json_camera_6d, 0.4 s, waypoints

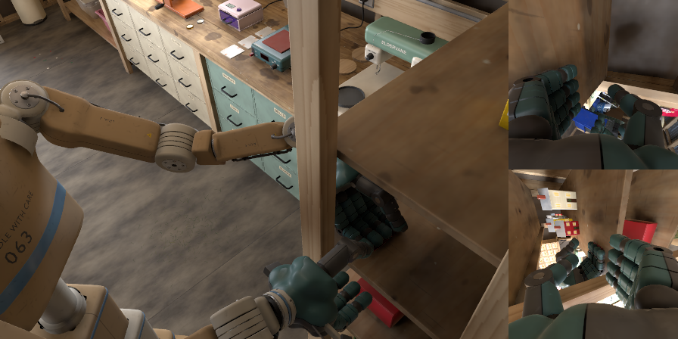R 179 184 824, 75 -18 64, -23 83 50, 57, tips 0 -43 181, 43 40 183, 14 40 183, -14 40 183, -43 40 183. L 269 117 921, 61 76 -22, 16 -39 -91, 56, tips 0 43 181, 43 -39 183, 14 -39 183, -14 -39 183, -43 -39 183. Camera 2055, -11 -68 -73
{"right": {"position": [0.179, 0.184, 0.824], "rotation": [0.626, 0.522, -0.580, -0.231, 0.834, 0.502], "gripper": 0.057, "thumb": [0.000, -0.043, 0.181], "index": [0.043, 0.040, 0.183], "middle": [0.014, 0.040, 0.183], "ring": [-0.014, 0.040, 0.183], "little": [-0.043, 0.040, 0.183]}, "left": {"position": [0.269, 0.117, 0.921], "rotation": [0.775, -0.519, 0.361, 0.158, -0.394, -0.905], "gripper": 0.056, "thumb": [0.000, 0.043, 0.181], "index": [0.043, -0.039, 0.183], "middle": [0.014, -0.039, 0.183], "ring": [-0.014, -0.039, 0.183], "little": [-0.043, -0.039, 0.183]}}

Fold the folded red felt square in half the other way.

{"right": {"position": [0.179, 0.184, 0.824], "rotation": [0.626, 0.522, -0.580, -0.231, 0.834, 0.501], "gripper": 0.058, "thumb": [0.000, -0.043, 0.181], "index": [0.043, 0.039, 0.183], "middle": [0.014, 0.041, 0.183], "ring": [-0.014, 0.039, 0.183], "little": [-0.043, 0.040, 0.183]}, "left": {"position": [0.268, 0.116, 0.919], "rotation": [0.774, -0.518, 0.364, 0.162, -0.394, -0.905], "gripper": 0.057, "thumb": [0.000, 0.043, 0.181], "index": [0.043, -0.040, 0.183], "middle": [0.014, -0.040, 0.183], "ring": [-0.014, -0.040, 0.183], "little": [-0.043, -0.040, 0.183]}}
